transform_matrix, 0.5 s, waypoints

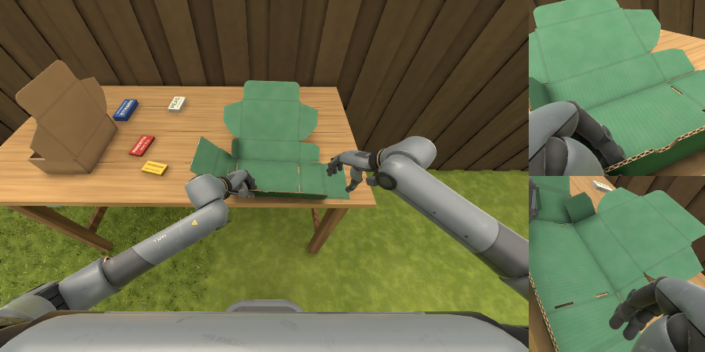R 495 -237 107, -5 7 -100, 87 50 -1, 56, tips 17 11 123, 27 83 125, 6 83 125, -16 83 121. L 487 42 41, -3 -42 -91, -100 8 -1, 0, tips 17 -41 121, 24 -55 123, 6 -58 123, -14 -59 121. Base. Head 0 54. Camera 123 0 643, 58 0 -81, 0 -100 0
right matrix: -0.495 0.867 -0.050 0.495 0.864 0.498 0.071 -0.237 0.086 -0.008 -0.996 0.107; gripper: 0.056; thumb: 0.017 0.011 0.123; index: 0.027 0.083 0.125; middle: 0.006 0.083 0.125; ring: -0.016 0.083 0.121
left matrix: -0.080 -0.996 -0.027 0.487 -0.903 0.084 -0.420 0.042 0.421 -0.009 -0.907 0.041; gripper: 0.000; thumb: 0.017 -0.041 0.121; index: 0.024 -0.055 0.123; middle: 0.006 -0.058 0.123; ring: -0.014 -0.059 0.121
base: 0.000 0.000 0.000
head: 0.002 0.947

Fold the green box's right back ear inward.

right matrix: -0.757 0.653 -0.004 0.559 0.651 0.756 0.073 -0.320 0.050 0.053 -0.997 0.050; gripper: 0.071; thumb: 0.017 0.001 0.123; index: 0.028 0.092 0.125; middle: 0.006 0.092 0.125; ring: -0.017 0.093 0.121
left matrix: -0.076 -0.997 -0.030 0.486 -0.904 0.082 -0.420 0.042 0.421 -0.005 -0.907 0.034; thumb: 0.023 -0.068 0.107; index: 0.023 -0.042 0.117; middle: 0.006 -0.051 0.119; ring: -0.014 -0.054 0.119
head: -0.001 0.946
